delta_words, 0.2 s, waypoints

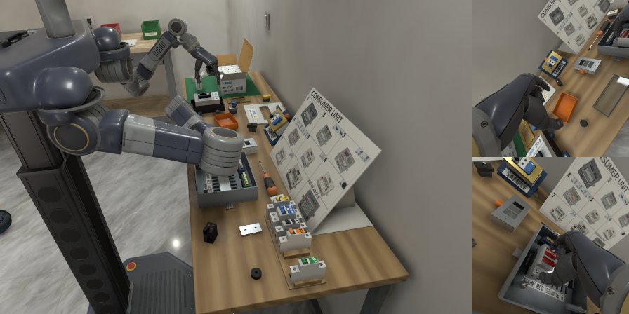R -75 583 857, 1 100 0, 99 -1 16, 37, tips 15 11 124, 15 83 126, 6 44 74, -10 41 64, -22 40 58. L -129 430 1211, 0 100 0, -97 0 26, 49, tips 15 -3 124, 15 -91 126, 6 -44 74, -10 -40 66, -21 -39 60. Base. Camera 656, -2 56 83, 100 4 0

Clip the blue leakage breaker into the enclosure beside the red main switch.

R up 1 open 2t500498500i500500500m500500501r500500501l500500502 L right 0 close 1t500500500i500500500m500500500r500500500l500499500 B500500500
